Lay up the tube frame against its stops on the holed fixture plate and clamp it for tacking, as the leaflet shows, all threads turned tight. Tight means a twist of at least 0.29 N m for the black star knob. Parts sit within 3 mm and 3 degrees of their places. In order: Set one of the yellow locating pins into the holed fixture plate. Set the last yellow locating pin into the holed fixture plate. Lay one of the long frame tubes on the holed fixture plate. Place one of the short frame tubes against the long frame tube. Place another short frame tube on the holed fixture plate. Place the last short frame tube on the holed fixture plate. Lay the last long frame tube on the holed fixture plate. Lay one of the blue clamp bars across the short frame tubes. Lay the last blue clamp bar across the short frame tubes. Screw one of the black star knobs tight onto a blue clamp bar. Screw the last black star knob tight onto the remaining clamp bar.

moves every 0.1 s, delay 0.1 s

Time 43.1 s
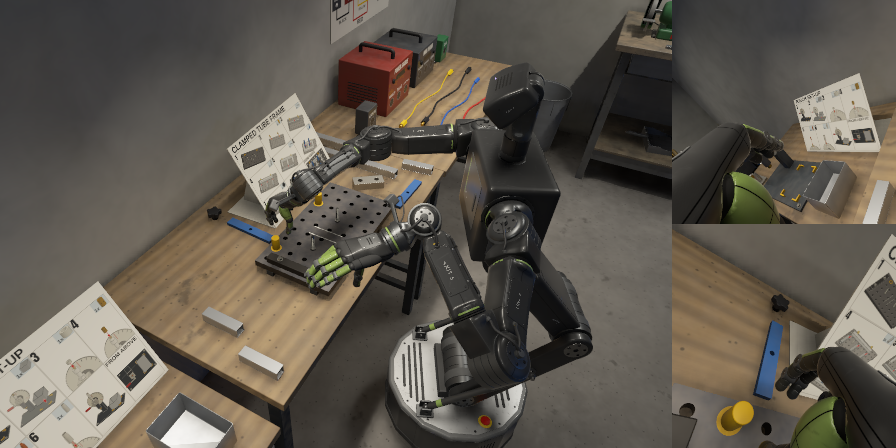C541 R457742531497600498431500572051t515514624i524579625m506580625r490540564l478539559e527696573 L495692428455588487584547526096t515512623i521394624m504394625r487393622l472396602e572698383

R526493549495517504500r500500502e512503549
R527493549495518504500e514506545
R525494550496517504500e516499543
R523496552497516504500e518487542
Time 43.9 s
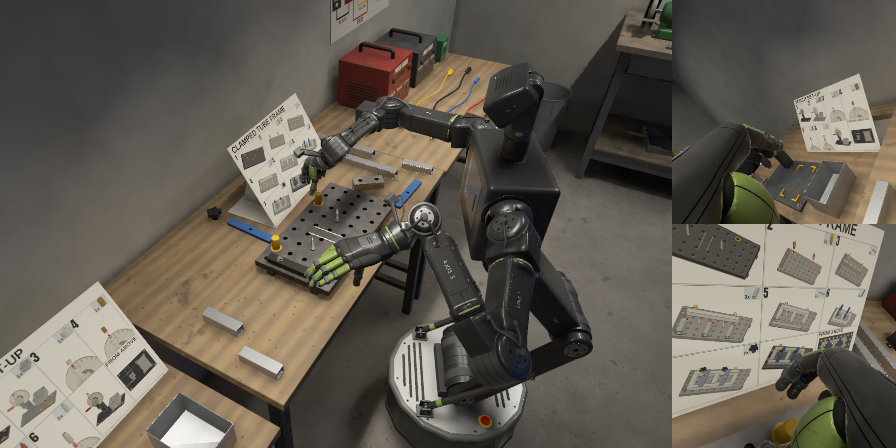C541 R477738574479597492473502596051t515514624i524579625m506580625r490540566l479539560e541692613 L495691428455588487584547526096t515512623i521394624m504394625r487393622l472396602e572698383

R517502554499513504500
R516503554500513504500
R514503553500512504500
R513504553500512504500e528500522
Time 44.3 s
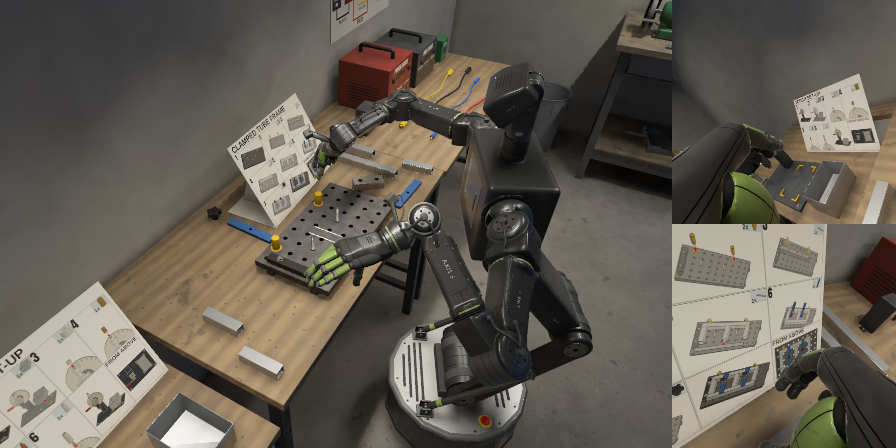C541 R483739597472596495493503600051t515514624i524579625m506580625r490540566l479539560e554694627 L495691429455588487584547526096t515512623i521394624m504394625r487393622l472396602e572698383

R513505553501512504500e528499520
R513504553501511504500e528500518
R512505553501511504500e526502515
R511506554501511504500e525502513
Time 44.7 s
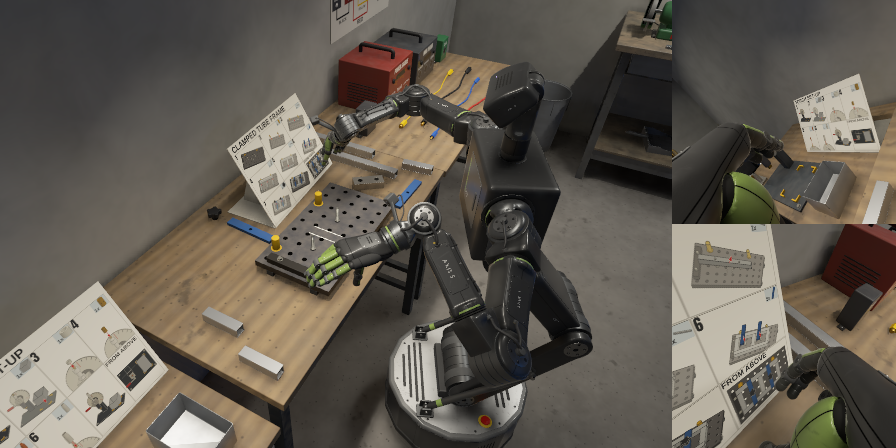C541 R488741620466594501510502600051t515514624i524579625m506580625r490540566l479539560e566694636 L495691429455588487584547526096t515512623i521394624m504394625r487393622l472396602e572698383

R511506553501511504500e523501511
R511506552502511504500e521503509
R511506552502510503500e518504507
R511506552502510503500e516500506
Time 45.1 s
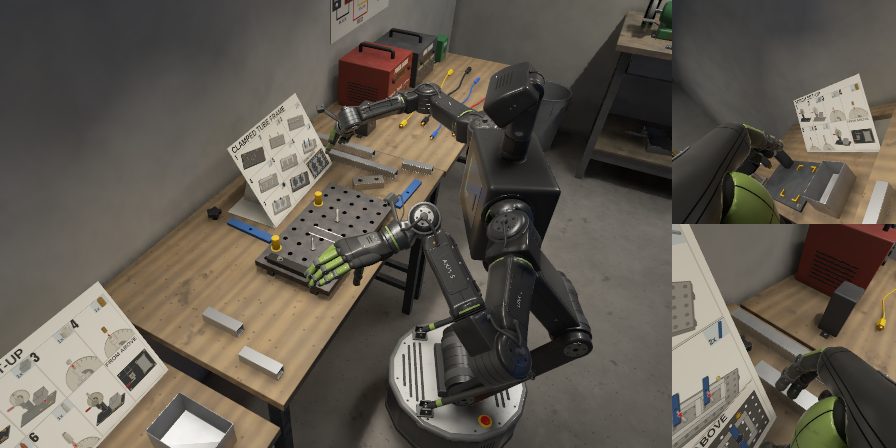C541 R492744644461592509526502597051t515514624i524579625m506580625r490540566l479539560e576695641 L495691429455588487584547526096t515512623i521394624m504394625r487393622l472396602e572698383

R511505553502511504500
R511506552502511504500
R511510549502510503500
R509513544502509503500
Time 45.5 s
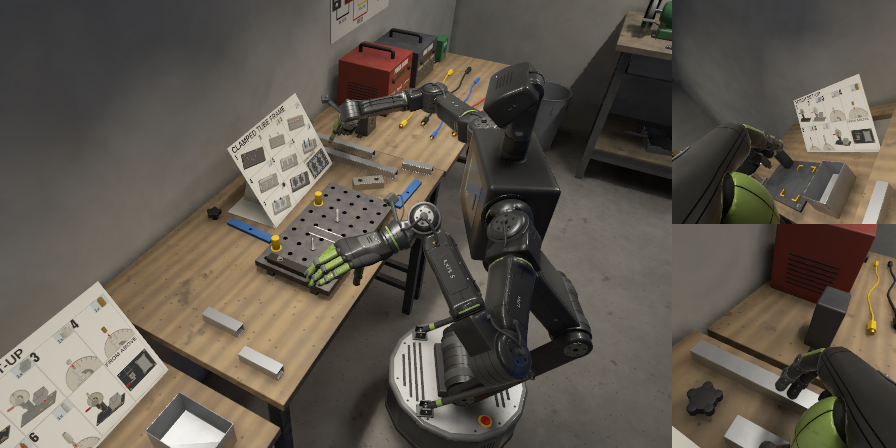C541 R497747667459590517540501591051t515514624i524579625m506580625r490540566l479539560e582695643 L495691429455588487584547526096t515512623i521394624m504394625r487393622l472396602e572698383

R506517530502506502500
R504519514501503501500
R502512503
R501503500
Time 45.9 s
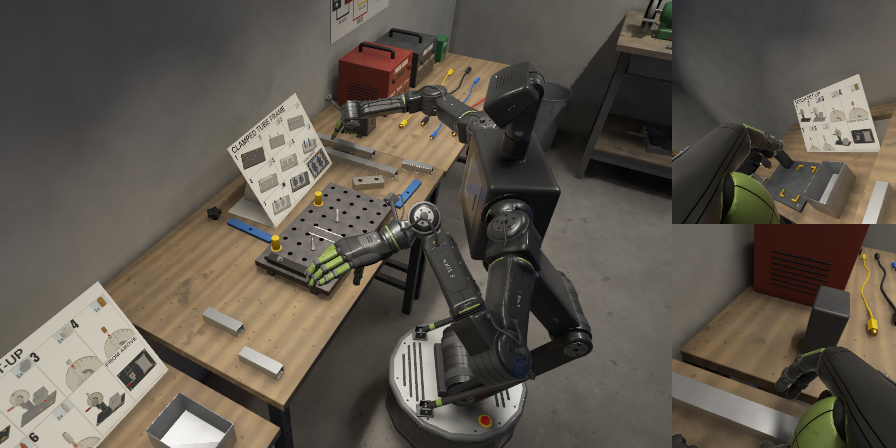C541 R499755681459588523549501587051t515514624i524579625m506580625r490540566l479539560e582698642 L495691429455588487584547526096t515512623i521394624m504394625r487393622l472396602e572698383

hold
hold
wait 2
R500499498
R500499497
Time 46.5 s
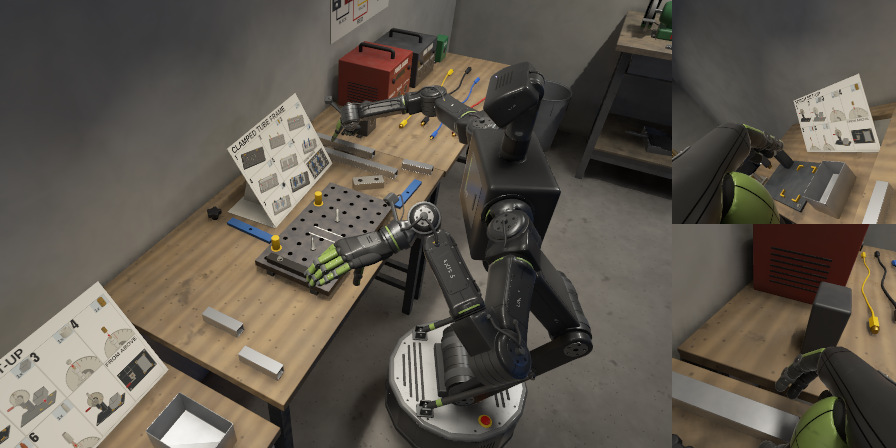C541 R499756681458588523549501587051t515514624i524579625m506580625r490540566l479539560e582698642 L495691429455588487584547526096t515512623i521394624m504394625r487393622l472396602e572698383

hold
hold
hold
R501501500t500505500i500495500m500495500
R501505501501500500500
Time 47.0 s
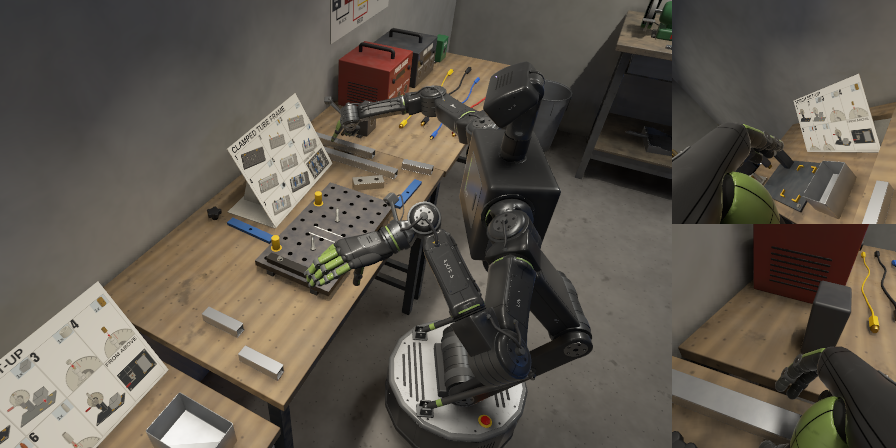C541 R499756680458588523549501587051t515514624i524579625m506580625r490540566l479539560e581698642 L495691429455588487584547526096t515512623i521394624m504394625r487393622l472396602e572698383

R501509501t500505500m500495500
R501510501t500504500i499496500m500495500
R501509500t500504500i500496500m500495500
R501509500m500495500
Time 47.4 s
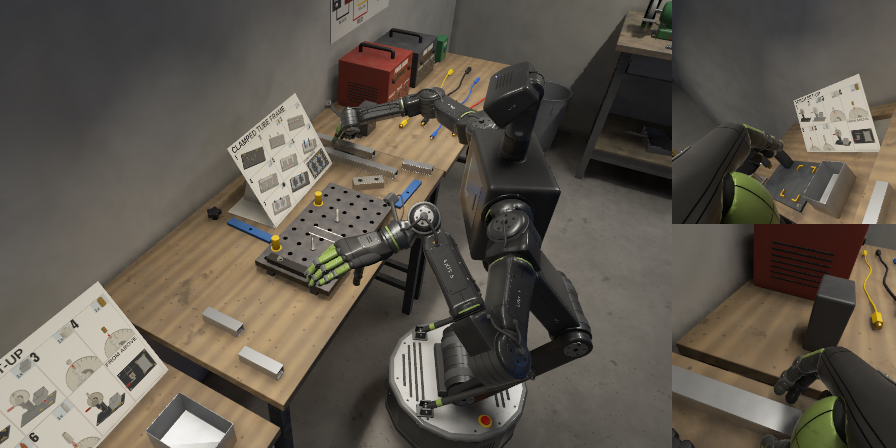C541 R499760681458588523549500587038t515520624i524573625m506573625r490540566l479539560e581700642 L495691429455588487584547526096t515512623i521394624m504394625r487393622l472396602e572698383

R501507500t500504500i500497500m500495500
R501504499t500504500i500496500m500495500
Rt500504500m500501500
Rt500504500i500497501m500501500
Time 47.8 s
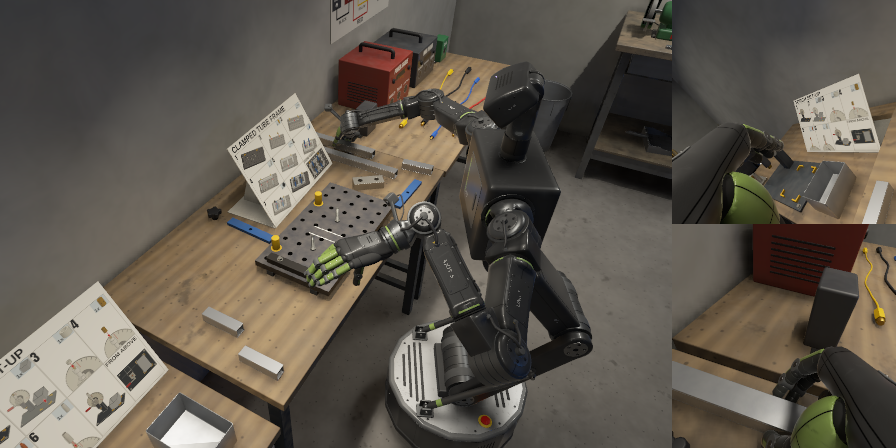C541 R499763681459588524549500587030t515524624i524569625m506569626r490540566l479539560e580701641 L495691429455588487584547526096t515512623i521394624m504394625r487393622l472396602e572698383

Rt500504500i500501500
Rt500504500
Rt500506499i499495499m500496499r500500499
Rt501520494i498486497m499488496r500500497l500500498
Rt503532486i497479494m499482493l501500497
Rt504536484i497479493m499481492r500500497
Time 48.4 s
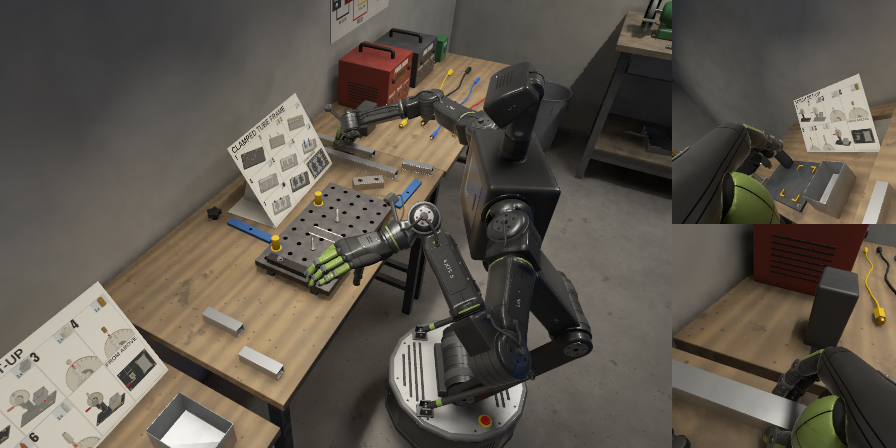C541 R499763681458588524549500587026t515528624i524569625m506569625r490540565l478539559e580701641 L495691429455588487584547526096t515512623i521394624m504394625r487393622l472396602e572698383

Rt504536483i498479493m500481492r500500497l501501497
Rr500500497
Ri498478493m499481492r500500497l500500498
Rr500500497l500500498
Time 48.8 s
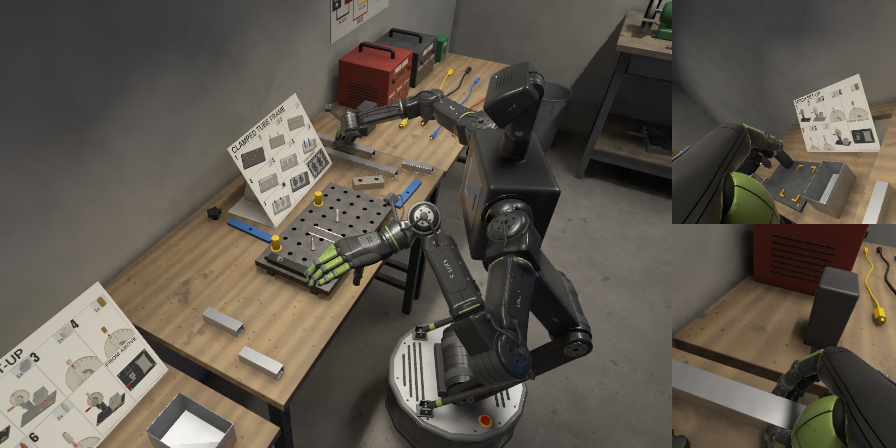C541 R499763681459588524549500587024t516529624i525568625m507568625r490540561l479540555e580701641 L495691429455588487584547526096t515512623i521394624m504394625r487393622l472396602e572698383

R500497500
R501491499r500501497l500501498
R502482498500499501500
R506468496499499502500
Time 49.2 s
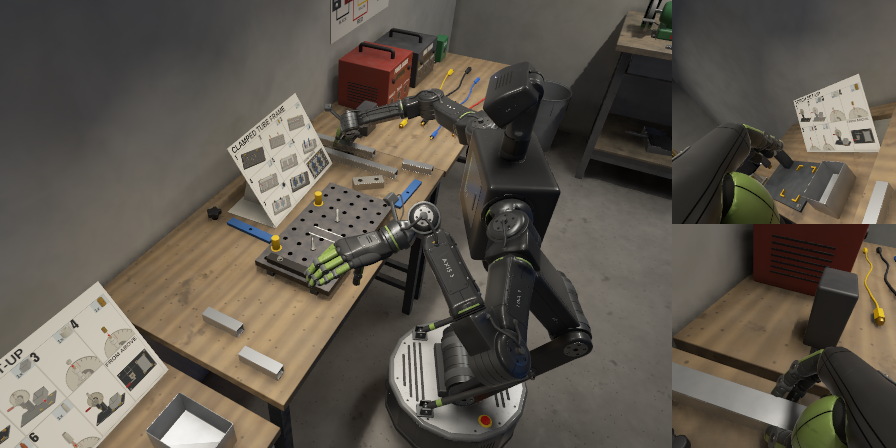C541 R499762681459588523549500587024t514529624i525567625m506568625r490541558l479540553e580701641 L495691429455588487584547526096t515512623i521394624m504394625r487393622l472396602e572698383

R513456490498499503500t507537483i497480493r499501499l500501498
R522453482497497503500
R528456476495496504500
R531460473494496505500r500502499
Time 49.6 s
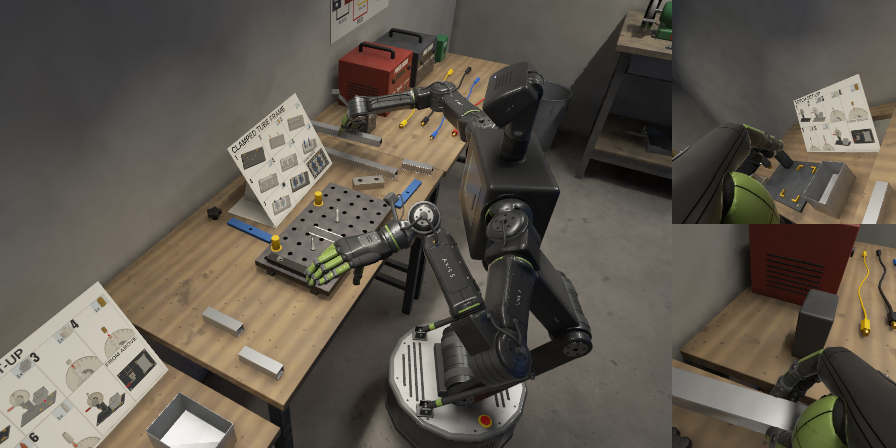C541 R505746676455587518546505589024t514529624i525566625m506568625r490542556l478542551e590695645 L495691429455588487584547526096t515512623i521394624m504394625r487393622l472396602e572697383

R532460472494495505500
R532461471493495504500
R532461471493495504500
R531462468493494504500
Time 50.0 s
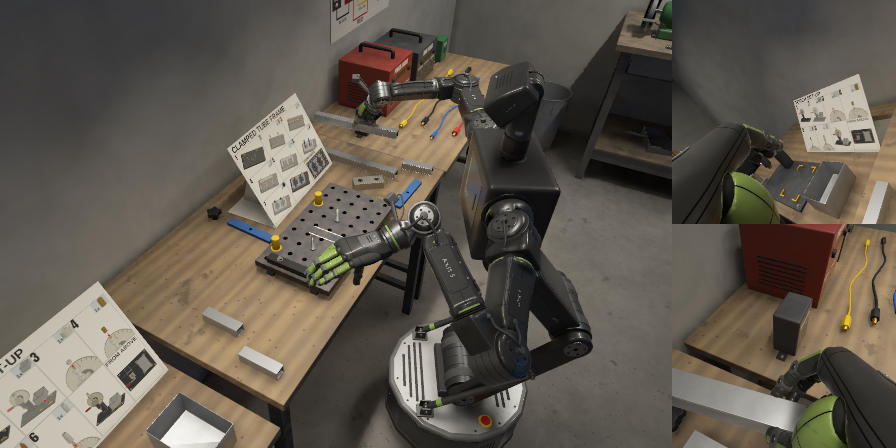C541 R518731663448585507539516591024t513529624i525566625m506568625r490543556l478542551e607689647 L495691429455588487584547526096t515512623i521394624m504394625r487393622l472396602e572698383

R528463465494493504500e531497498
R522467459494490503500e523501497
R515472454495487502500t508537483i496480493e514502498
R506480450497485501500
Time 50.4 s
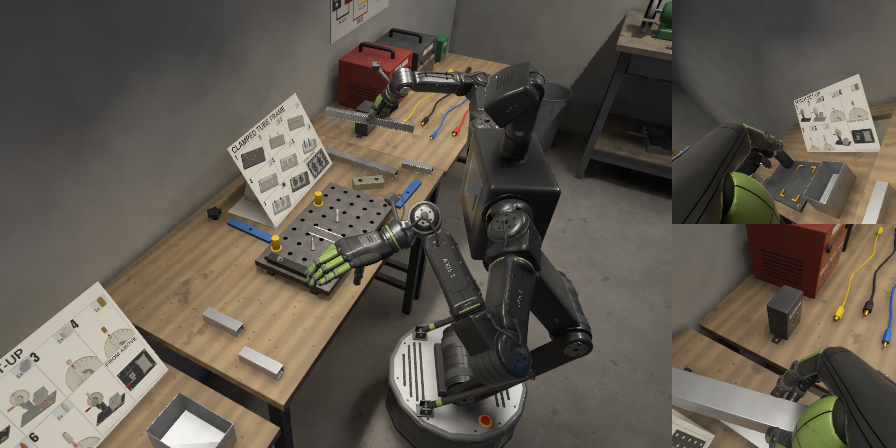C541 R529717647444582493527526593024t513529624i525567625m506568625r490543556l478542551e620687645 L495691429455588487584547526096t515512623i521394624m504394625r487393622l472396602e572698383

R498487448498483501500
R490493447499481500500
R485498448501481499500
R480502450502481500500
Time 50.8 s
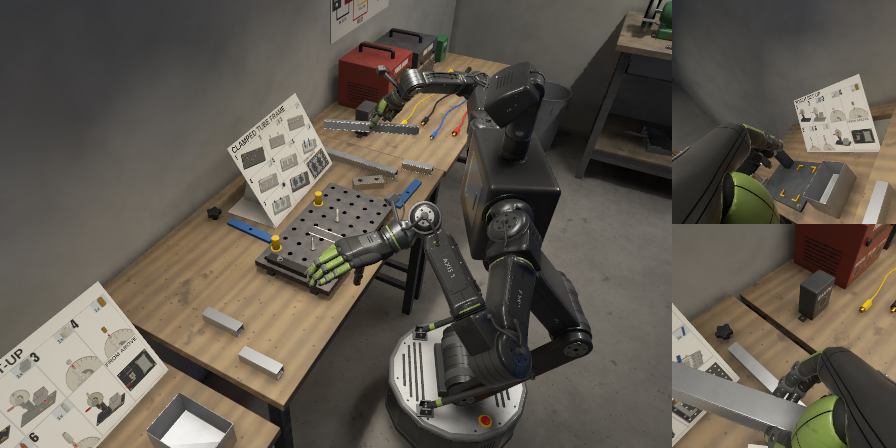C541 R527713625447582478503527596024t515529624i523567626m505567625r490543556l478542551e618687646 L495691429455588487584547526096t515512623i521394624m504394625r487393622l472396602e572698383

R477506451503481500500
R476509453504481500500
R474511454504482500500
R473512456504482501500
